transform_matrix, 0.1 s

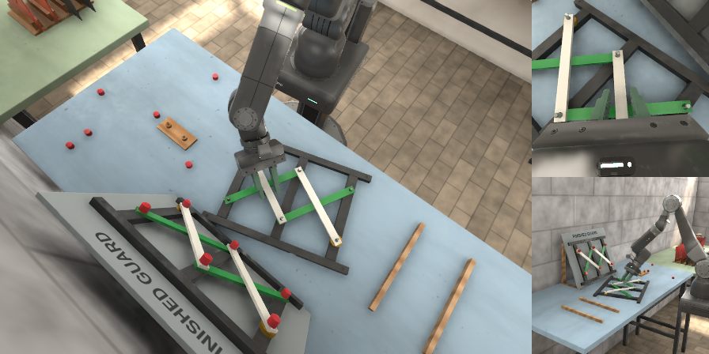R 546 108 881, 37 53 -76, 82 -57 0, 32. Camera 794 208 1564, -37 -17 -91, -52 85 5
matrix: 0.434 0.823 0.367 0.546 0.629 -0.568 0.531 0.108 0.645 0.001 -0.764 0.881; gripper: 0.032

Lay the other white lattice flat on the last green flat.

matrix: 0.437 0.820 0.369 0.546 0.627 -0.572 0.529 0.107 0.645 0.000 -0.764 0.884
